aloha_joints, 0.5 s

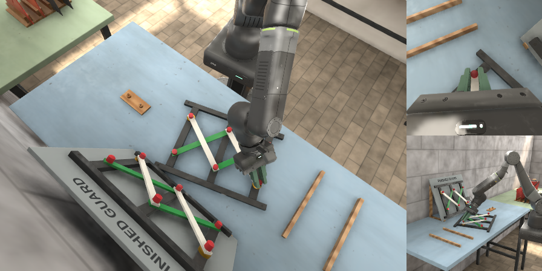R joints -27 43 87 59 25 96, 565 313 903, 32 58 -75, 87 -49 0, 16. Torso joints 456. Camera 794 208 1564, -37 -17 -91, -52 85 5
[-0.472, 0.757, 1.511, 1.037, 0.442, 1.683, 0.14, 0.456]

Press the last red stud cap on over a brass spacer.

[-0.467, 0.796, 1.504, 1.102, 0.430, 1.610, 0.00, 0.456]
